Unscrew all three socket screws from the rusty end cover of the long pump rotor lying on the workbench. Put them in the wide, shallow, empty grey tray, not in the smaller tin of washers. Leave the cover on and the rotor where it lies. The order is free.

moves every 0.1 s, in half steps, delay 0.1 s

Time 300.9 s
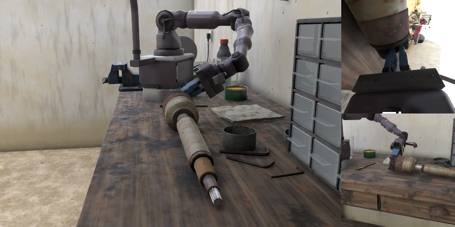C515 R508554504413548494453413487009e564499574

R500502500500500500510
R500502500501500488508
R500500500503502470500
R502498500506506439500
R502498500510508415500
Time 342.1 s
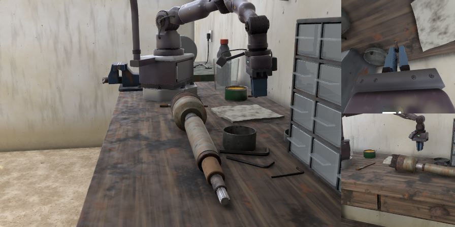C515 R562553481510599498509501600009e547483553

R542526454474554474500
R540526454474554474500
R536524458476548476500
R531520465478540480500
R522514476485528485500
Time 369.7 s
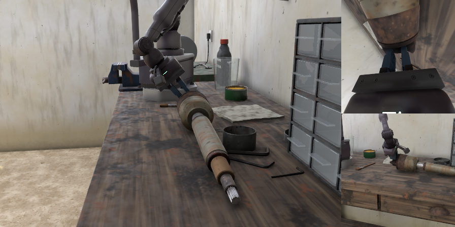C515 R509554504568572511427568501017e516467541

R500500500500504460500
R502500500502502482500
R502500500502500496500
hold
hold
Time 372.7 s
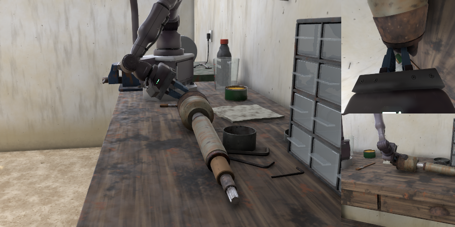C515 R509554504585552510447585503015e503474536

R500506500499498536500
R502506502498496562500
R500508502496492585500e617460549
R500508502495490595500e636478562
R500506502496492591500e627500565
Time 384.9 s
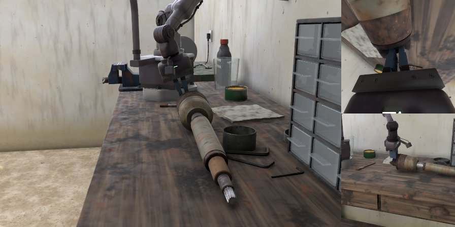C515 R508554504522597509403522496008e533465550

hold
R496504500
R496504500500500500510
R498502500499500492509
R500502500502502478500
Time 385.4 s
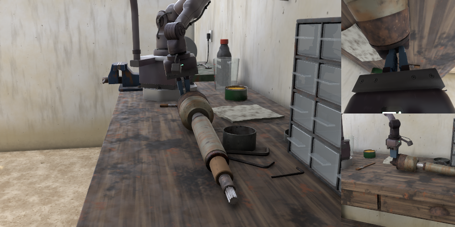C515 R509554504516598509402517495018e535465551

R498500502504506451500
R500498500503506427500
R500498498504506417500e388526444
R500498498505508419500e397546451
R500500500502506438500
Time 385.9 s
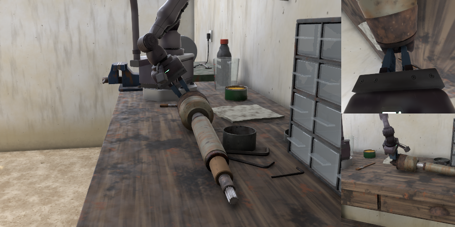C515 R509554504562578511422562500017e516466541

R500500500502504460500
R502500500502502480500
hold
hold
hold
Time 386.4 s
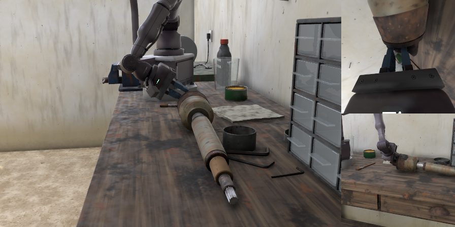C515 R509554504585552510448585504017e503474536

R498502500499498516483
R498502500497496536500
R498502502496494563500
R502504502496492585500e615456550
R500504502495492595500e634474562
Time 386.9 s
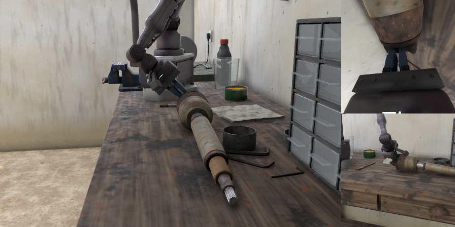C515 R509554504568573511427568500008e512468540

R500504502494492589500e627498565
R500502502497496555500
R500502502500498520500
R494504501
hold
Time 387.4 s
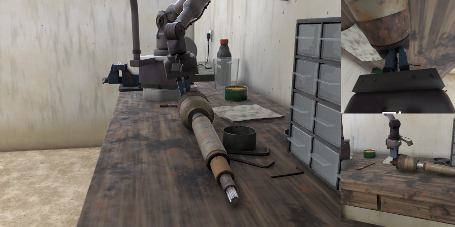C515 R509554504515598510401515494008e536465552

R494504501500500502510
R496502500499502492509
R500502500502504478500
R500500502504504451500
R500498500505506427500
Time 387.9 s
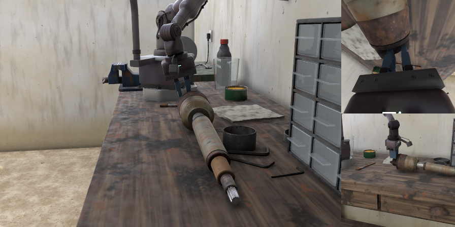C515 R509554504523597510403524496017e533464550

R500498498504508417500e388526444
R500498500503508419500e397544451
R500498500502506438500e423544467
R502500500502504460500e458538480
R502502500500502480500e485522491
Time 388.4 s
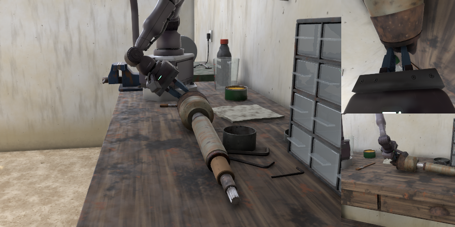C515 R509554504582556510443582503017e505473536

hold
hold
R500502500499498516483
R498502500499496536500
R498502502498494562500
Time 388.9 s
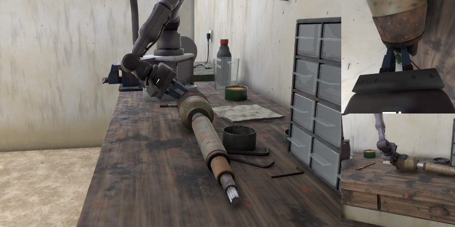C515 R509554504582556510444583503017e506473536

R500502502496492585500e615458552
R500502500495492595500e633476564
R498500498494492591500e625498567
R500500498495496555500
R492504501498500520500
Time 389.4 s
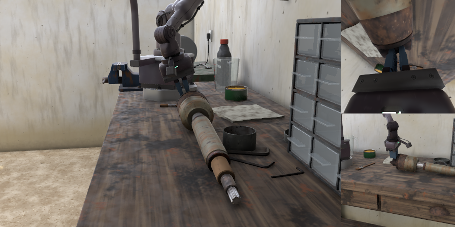C515 R509554504517598509402517494009e537466552

R494506501
hold
hold
hold
R496504500501504492510
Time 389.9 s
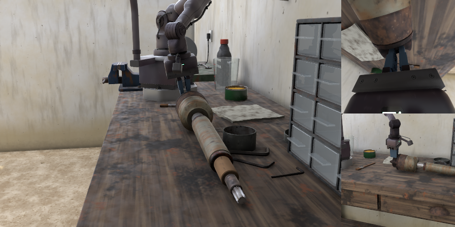C515 R509554504515599509401515493009e537466552

R496504500502504476508
R498504502505506449500
R498500502505508427500e401506447
R500498500504508417500e390526444
R502498498505508419500e393540452
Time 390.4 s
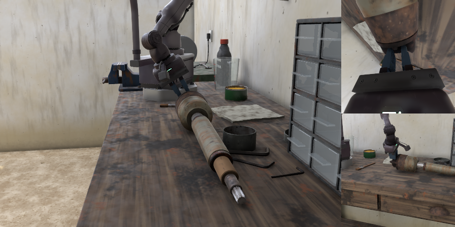C515 R509554504562578511422562500017e517467541

R502502498502506438500e418542465
R504504498502504460500
R506506499502502480500
hold
hold
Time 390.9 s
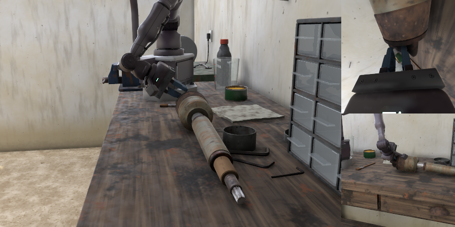C515 R508553504585551510448585504017e504474536

R504508500500500518483
R504510500497498536500
R502510500496494563500
R504514502496492587500e619464549
R504514502497492599500e638482561
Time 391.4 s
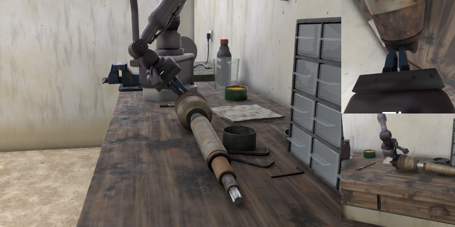C515 R508553504555583510417555499008e520465543

R504514502497492593500e631506564
R506512499497494557500
R506512499500498520500
hold
hold
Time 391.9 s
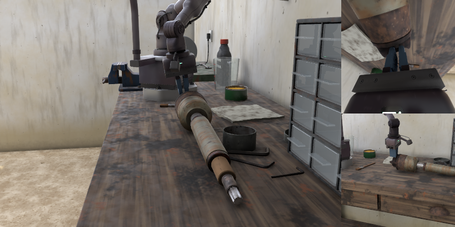C515 R508553504514599508401514495008e537465553

R504512500503500490510
R506510499504500474509
R502504500505504449500
R500500500507506427500
R500498500504506417500e388526442
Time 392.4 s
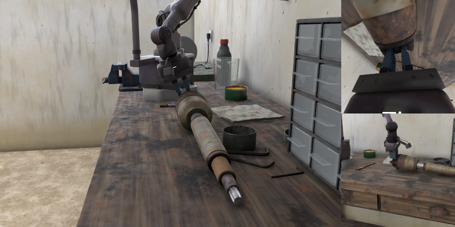C515 R509554504541590511409542498017e529464548

R500498500503508419500e397544451
R502502500504506437500
R502504500502504460500
R506506499502502482500
hold
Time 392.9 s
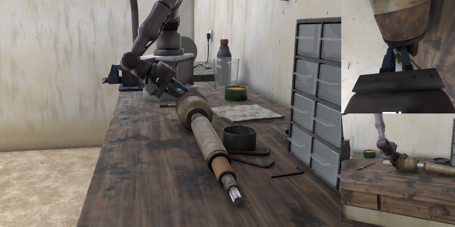C515 R508553504585552510448585503017e503474536

hold
R504506500500500502500
hold
R506506499500500504483
R504508500500498518500
R502514502500496538500
R504514502498494564500
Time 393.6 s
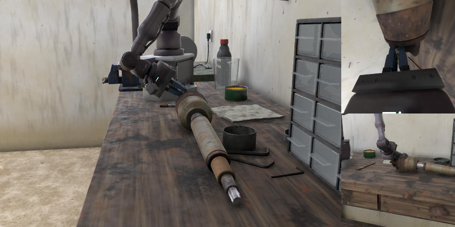C515 R508553504583555510445583502008e505472537

R504516502498494589500e621462549
R504516502497492599500e640480561
R502516502497492595500e633506564
R504514502497496558500
R506514501500498522500
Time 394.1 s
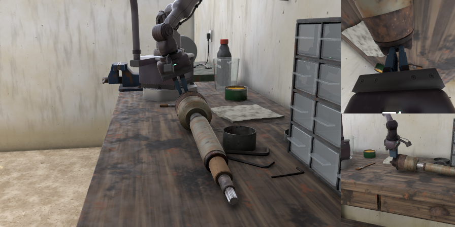C515 R508553504523597509403523495008e533464551

hold
hold
R506512501503500490510
R506512501504502474509
R500504500505504449500
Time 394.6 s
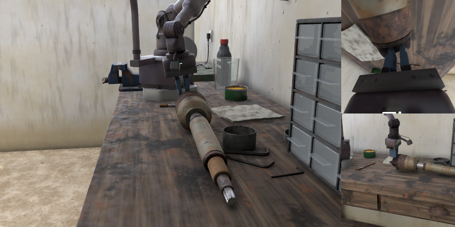C515 R509554504517598509402518495018e536465552

R500500500505506427500
R500498500505508419500e390526444
R500498498505508421500e399544451
R500500500504506437500
R502504500502504460500
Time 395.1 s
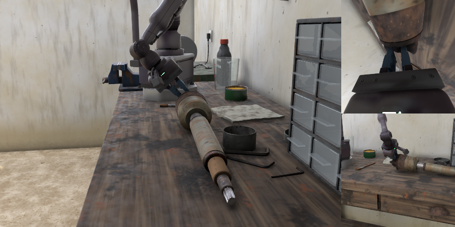C515 R509554504577562510437578503017e506471537

R504506500500500482500
hold
hold
R502508500500500518484
R502508500500498538500
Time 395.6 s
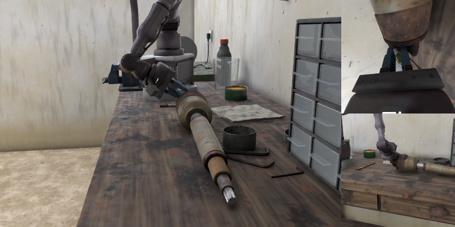C515 R509553504585551510449586503016e503473536

R502512502498494566500
R502512502496492589500e623460551
R502514502497492599500e640480563
R502512502497494595500e633504564
R504510502497496558500
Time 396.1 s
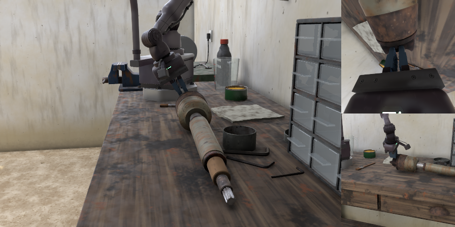C515 R508553504531595510405531496008e533464550

R504510502500496522500
hold
hold
R504510502501500490510
R504508502504502474509
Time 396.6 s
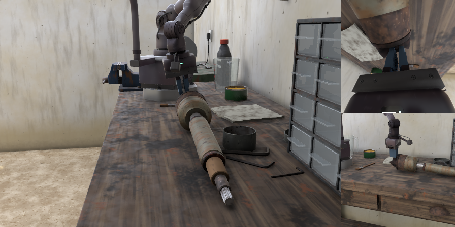C515 R508553504514599509401514494008e537465552

R500502500505504449500
R500500500505506427500
R500498498505508419500e391526446
R500498498505508421500e399544453
R500500500502506440500
